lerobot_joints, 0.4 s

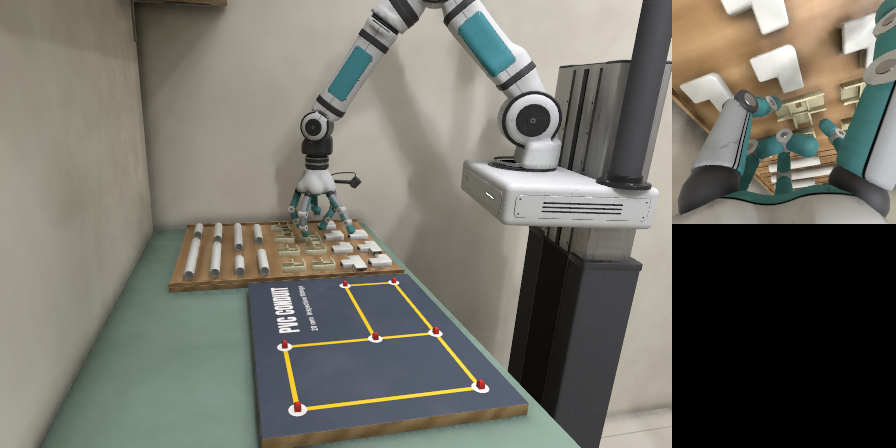R joints 12 32 114 0 34 -43, 527 -98 46, 0 0 -100, 86 52 0, 59, tips 0 -19 146, 111 -36 130, 34 47 147, -22 30 147, 20 6 93. Torso joints 728. Base. Camera 468 1034 387, 1 -96 -28, -100 -1 3
{"j1.pos": 11.9, "j2.pos": 32.0, "j3.pos": 114.3, "j4.pos": 0.1, "j5.pos": 33.7, "j6.pos": -43.1, "grip.pos": 38, "thumb_x.pos": 0.0, "thumb_y.pos": -18.5, "thumb_z.pos": 146.4, "index_x.pos": 110.7, "index_y.pos": -36.2, "index_z.pos": 129.8, "middle_x.pos": 34.1, "middle_y.pos": 46.8, "middle_z.pos": 146.9, "ring_x.pos": -21.6, "ring_y.pos": 29.5, "ring_z.pos": 147.0, "little_x.pos": 19.8, "little_y.pos": 6.4, "little_z.pos": 93.1, "t1.pos": 727.8, "forward.pos": 0.0, "left.pos": 0.0, "turn_left.pos": 0.0}

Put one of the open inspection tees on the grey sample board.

{"j1.pos": 12.0, "j2.pos": 34.2, "j3.pos": 114.1, "j4.pos": 0.1, "j5.pos": 31.8, "j6.pos": -43.2, "grip.pos": 37, "thumb_x.pos": 0.0, "thumb_y.pos": -18.4, "thumb_z.pos": 146.4, "index_x.pos": 111.6, "index_y.pos": -36.5, "index_z.pos": 128.9, "middle_x.pos": 33.9, "middle_y.pos": 47.0, "middle_z.pos": 146.6, "ring_x.pos": -21.3, "ring_y.pos": 29.3, "ring_z.pos": 146.9, "little_x.pos": 19.6, "little_y.pos": 6.4, "little_z.pos": 93.2, "t1.pos": 727.8, "forward.pos": 0.0, "left.pos": 0.1, "turn_left.pos": 0.0}
